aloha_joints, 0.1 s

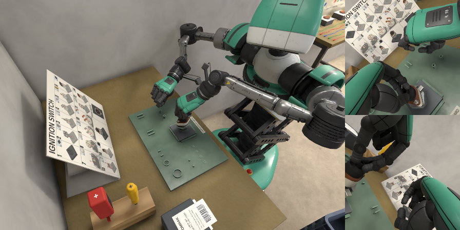R joints 88 68 -74 127 27 -37 47, 596 -126 110, 59 14 -79, 64 51 57, 1, tips 18 35 106, 18 59 108, 6 44 74, -10 40 66, -21 39 59. L joints 131 32 -101 111 78 -64 66, 529 -22 123, -2 -5 -100, -94 34 0, 2, tips 15 -40 124, 24 -59 125, 6 -54 124, -10 -43 56, -22 -42 50. Torso joints 129. Base. Camera 853 442 745, -33 -58 -74, -87 49 0
[2.284, 0.552, -1.761, 1.930, 1.362, -1.114, 1.154, 0.02, 0.015, -0.040, 0.124, 0.024, -0.059, 0.125, 0.006, -0.054, 0.124, -0.010, -0.043, 0.056, -0.022, -0.042, 0.050, 1.528, 1.186, -1.288, 2.215, 0.472, -0.647, 0.828, 0.01, 0.018, 0.035, 0.106, 0.018, 0.059, 0.108, 0.006, 0.044, 0.074, -0.010, 0.040, 0.066, -0.021, 0.039, 0.059, 0.129, 0.000, 0.000, 0.000]

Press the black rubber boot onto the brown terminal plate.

[2.287, 0.552, -1.757, 1.927, 1.369, -1.122, 1.150, 0.00, 0.016, -0.052, 0.119, 0.023, -0.053, 0.123, 0.006, -0.050, 0.123, -0.010, -0.043, 0.056, -0.021, -0.042, 0.050, 1.529, 1.186, -1.287, 2.216, 0.473, -0.648, 0.828, 0.00, 0.018, 0.036, 0.106, 0.018, 0.059, 0.108, 0.006, 0.044, 0.074, -0.010, 0.040, 0.067, -0.021, 0.039, 0.059, 0.128, 0.000, 0.000, 0.000]
